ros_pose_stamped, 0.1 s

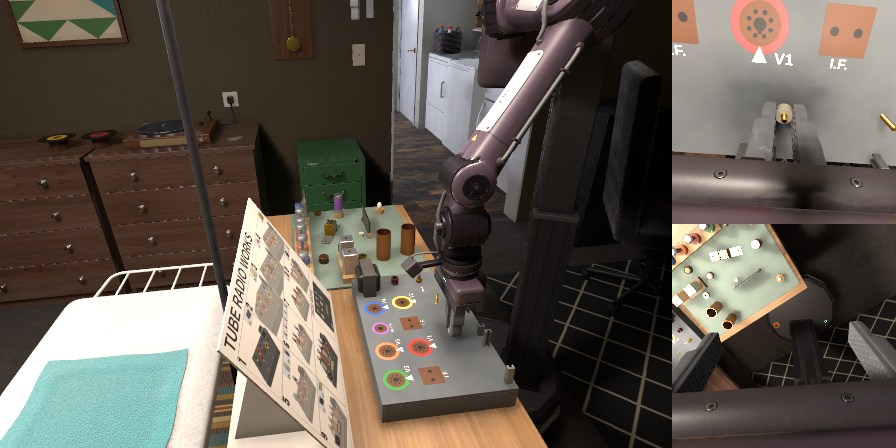R 436 87 574, 0 0 -100, 0 -100 0, 110. L 86 628 66, 0 0 -100, 47 -88 0, 13. Base. Camera 41 1250 595, 35 -81 -46, -93 -38 -5
right_pose: {position: {x: 0.4356, y: 0.0869, z: 0.5740}, orientation: {x: 1.000, y: 0.000, z: 0.000, w: 0.001}}
right_gripper: {position: 0.1100}
left_pose: {position: {x: 0.0863, y: 0.6281, z: 0.0663}, orientation: {x: 0.970, y: 0.243, z: -0.002, w: 0.001}}
left_gripper: {position: 0.0130}
base: {forward: 0.0000, left: 0.0000, turn_left: 0.000}

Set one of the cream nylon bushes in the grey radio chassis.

right_pose: {position: {x: 0.4357, y: 0.0873, z: 0.5738}, orientation: {x: 1.000, y: 0.001, z: 0.000, w: 0.001}}
left_pose: {position: {x: 0.0872, y: 0.6281, z: 0.0580}, orientation: {x: 0.970, y: 0.243, z: -0.002, w: 0.001}}
left_gripper: {position: 0.0000}
base: {forward: 0.0002, left: 0.0002, turn_left: 0.000}
